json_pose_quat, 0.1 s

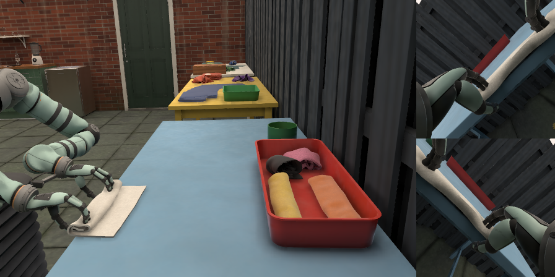R 399 -78 8, 51 -1 -86, 86 0 51, 41, tips 12 13 104, 18 67 105, 3 67 105. L 400 91 9, 51 0 -86, -86 0 -51, 41, tips 12 -13 104, 17 -67 105, 3 -67 105. Base. Camera 764 -780 425, -5 96 -29, 100 4 -4
{"right": {"position": [0.399, -0.078, 0.008], "rotation": [0.189, 0.683, 0.680, 0.186], "gripper": 0.041, "thumb": [0.012, 0.013, 0.104], "index": [0.018, 0.067, 0.105], "middle": [0.003, 0.067, 0.105]}, "left": {"position": [0.400, 0.091, 0.009], "rotation": [0.188, -0.681, 0.683, -0.186], "gripper": 0.041, "thumb": [0.012, -0.013, 0.104], "index": [0.017, -0.067, 0.105], "middle": [0.003, -0.067, 0.105]}, "base": [0.000, 0.000, 0.000]}

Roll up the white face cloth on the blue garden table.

{"right": {"position": [0.394, -0.078, 0.005], "rotation": [0.217, 0.675, 0.671, 0.216], "gripper": 0.038, "thumb": [0.013, 0.013, 0.104], "index": [0.018, 0.064, 0.105], "middle": [0.003, 0.064, 0.104]}, "left": {"position": [0.395, 0.092, 0.004], "rotation": [0.217, -0.669, 0.678, -0.214], "gripper": 0.038, "thumb": [0.013, -0.013, 0.104], "index": [0.017, -0.063, 0.105], "middle": [0.003, -0.063, 0.105]}}
